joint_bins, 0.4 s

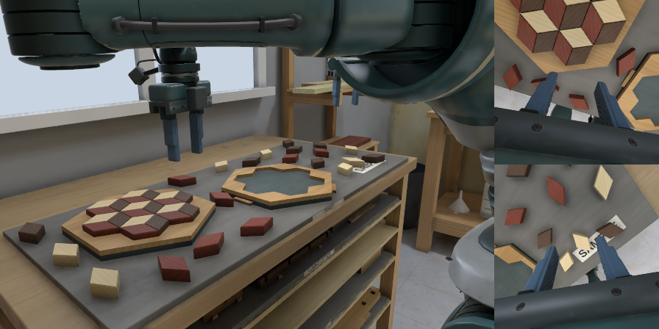R joints 107 51 -106 93 -84 85 -119, 508 -287 192, 7 -3 -100, -34 -94 0, 51. L joints 89 64 -87 113 91 -92 70, 414 282 159, 0 0 -100, 35 -94 0, 51. Torso joints 432. Base. Camera -160 575 314, 77 -58 -28, -61 -80 -2

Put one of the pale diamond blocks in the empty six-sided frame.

98 97 126 51 119 105 117 119 113 164 129 105 120 142 102 119 128 128 128 128
